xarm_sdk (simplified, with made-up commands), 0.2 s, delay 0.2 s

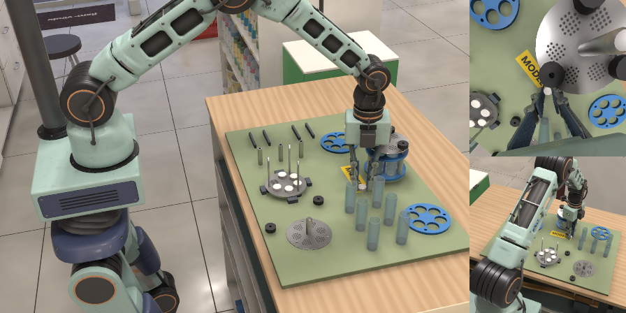R 606 -73 36, 0 0 -100, 94 -35 0, 18. Base. Camera 148 -1032 832, 13 82 -56, 98 -20 -7
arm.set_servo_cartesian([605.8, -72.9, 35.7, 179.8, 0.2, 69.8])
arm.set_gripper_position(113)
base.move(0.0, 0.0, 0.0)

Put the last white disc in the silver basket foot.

arm.set_servo_cartesian([592.1, -68.1, 64.1, 180.3, 0.2, 68.3])
arm.set_gripper_position(65)
base.move(-0.1, 0.1, 0.0)
